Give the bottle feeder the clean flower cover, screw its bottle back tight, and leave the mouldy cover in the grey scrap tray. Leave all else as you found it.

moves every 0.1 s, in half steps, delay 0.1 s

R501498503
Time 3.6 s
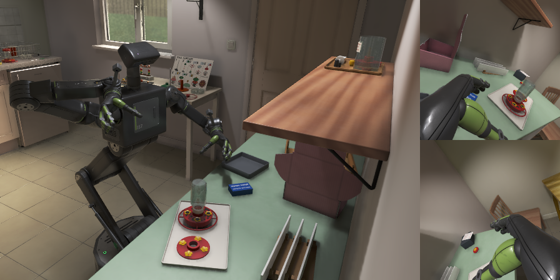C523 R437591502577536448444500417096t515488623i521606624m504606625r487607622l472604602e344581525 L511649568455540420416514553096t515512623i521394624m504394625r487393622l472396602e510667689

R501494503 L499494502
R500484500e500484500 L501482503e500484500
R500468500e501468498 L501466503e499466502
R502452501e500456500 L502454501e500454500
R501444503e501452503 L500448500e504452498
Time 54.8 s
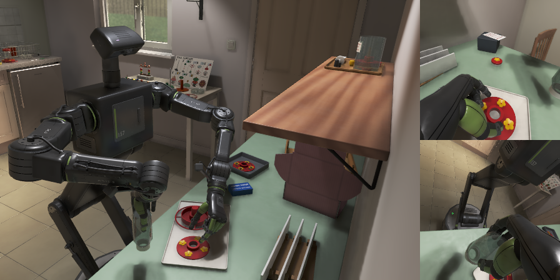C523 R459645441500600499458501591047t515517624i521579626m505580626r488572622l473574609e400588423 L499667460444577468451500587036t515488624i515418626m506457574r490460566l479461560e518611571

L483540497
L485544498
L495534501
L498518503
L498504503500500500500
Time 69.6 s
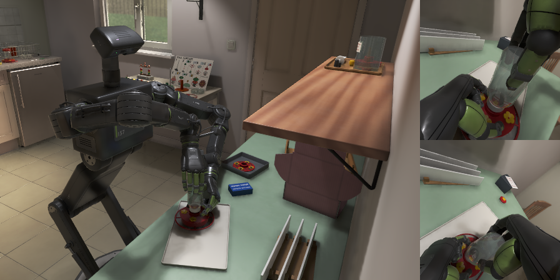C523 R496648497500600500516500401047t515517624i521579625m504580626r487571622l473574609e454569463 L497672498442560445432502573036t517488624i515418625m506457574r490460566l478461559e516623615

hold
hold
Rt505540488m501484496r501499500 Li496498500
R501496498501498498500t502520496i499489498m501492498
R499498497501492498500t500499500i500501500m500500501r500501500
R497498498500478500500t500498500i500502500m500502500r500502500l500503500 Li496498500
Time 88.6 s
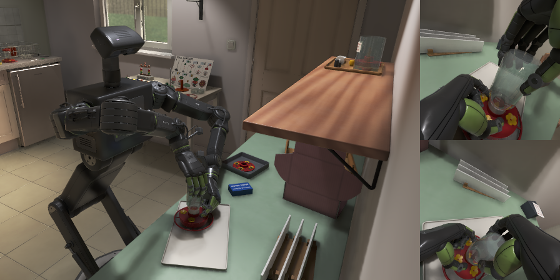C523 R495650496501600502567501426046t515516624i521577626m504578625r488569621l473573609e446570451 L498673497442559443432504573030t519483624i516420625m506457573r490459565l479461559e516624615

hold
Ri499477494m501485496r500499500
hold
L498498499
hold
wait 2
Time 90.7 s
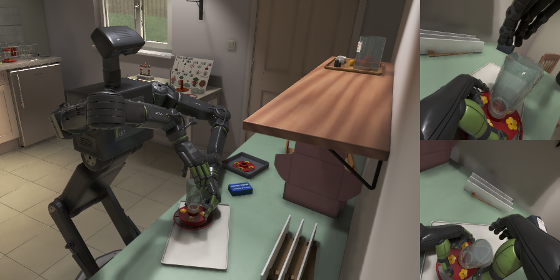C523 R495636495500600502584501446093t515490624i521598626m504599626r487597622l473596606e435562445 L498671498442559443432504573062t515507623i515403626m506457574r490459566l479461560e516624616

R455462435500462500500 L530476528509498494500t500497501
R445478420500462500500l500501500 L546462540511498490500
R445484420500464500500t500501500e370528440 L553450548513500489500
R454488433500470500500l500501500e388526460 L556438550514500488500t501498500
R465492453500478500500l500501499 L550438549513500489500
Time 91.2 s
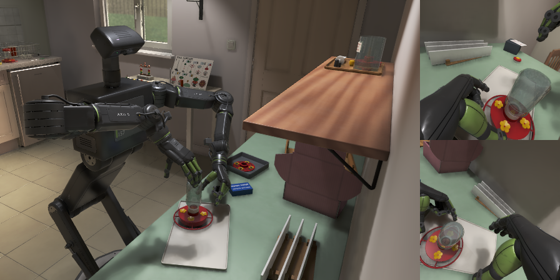C523 R483629476500600502597501476090t515494624i521599626m504600626r487600621l472598605e404567428 L510661509448569450432502573059t515504624i515403626m506457574r490459566l479461560e519600622

R481494477498488499500 L541448541512498491500e495402511
R495496492 L530460528509498494500e492446514
R500500500 L514480515e495476509
L506494506503500499500
hold
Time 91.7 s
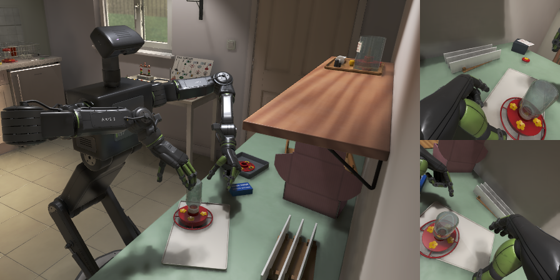C523 R481629473500600502598500481090t515494624i521599626m504600626r487600621l473596606e398569427 L517653516451574454431500572058t515503624i515403626m506457574r490459566l479461560e518586624

hold
hold
hold
R498498503 L496500500
L494500499
hold
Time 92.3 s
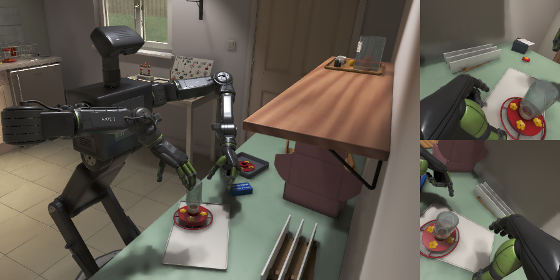C523 R481629473500600502598500481090t515494624i521599626m504600626r487600621l473596606e398569427 L517653515451574454431500572058t515503624i515403626m506457574r490459566l479461560e518586624

hold
hold
hold
hold
hold
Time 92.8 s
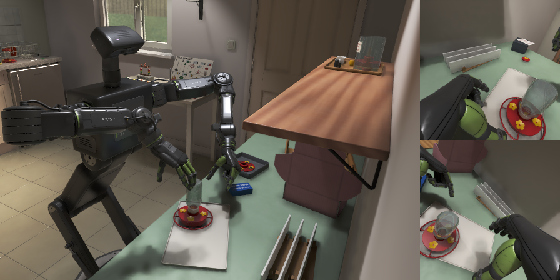C523 R481629473500600502598500481090t515494624i521599626m504600626r487600621l473596606e398569427 L517653515451574454431500572058t515503624i515403626m506457574r490459566l479461560e518586624

hold
hold
hold
hold
hold
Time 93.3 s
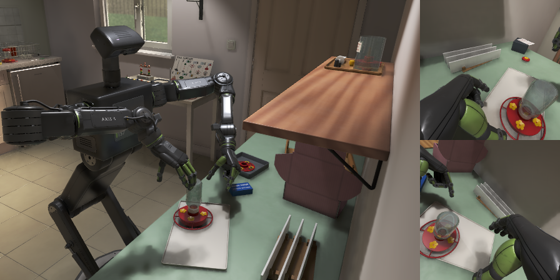C523 R481629473500600502598500481090t515494624i521599626m504600626r487600621l473596606e398569427 L517653515451574454431500572058t515503624i515403626m506457574r490459566l479461560e518586624

done
